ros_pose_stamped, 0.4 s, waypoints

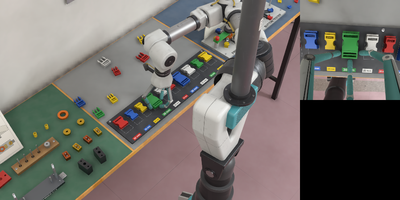R 366 -141 21, 7 -1 -100, -55 -83 -3, 42, tips 0 -38 200, 33 19 200, -5 3 199. Camera -310 765 1362, 41 -51 -76, -79 -61 -1
pose: {position: {x: 0.3658, y: -0.1411, z: 0.0213}, orientation: {x: -0.957, y: 0.288, z: -0.033, w: 0.005}}
gripper: {position: 0.0416}
thumb: {thumb_x: 0.0000, thumb_y: -0.0376, thumb_z: 0.1997}
index: {index_x: 0.0328, index_y: 0.0187, index_z: 0.2000}
middle: {middle_x: -0.0054, middle_y: 0.0030, middle_z: 0.1992}

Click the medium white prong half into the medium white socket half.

pose: {position: {x: 0.3784, y: -0.1441, z: 0.0434}, orientation: {x: -0.957, y: 0.288, z: -0.033, w: 0.005}}
gripper: {position: 0.0413}
thumb: {thumb_x: 0.0000, thumb_y: -0.0373, thumb_z: 0.1997}
index: {index_x: 0.0331, index_y: 0.0179, index_z: 0.1999}
middle: {middle_x: -0.0056, middle_y: 0.0030, middle_z: 0.1992}
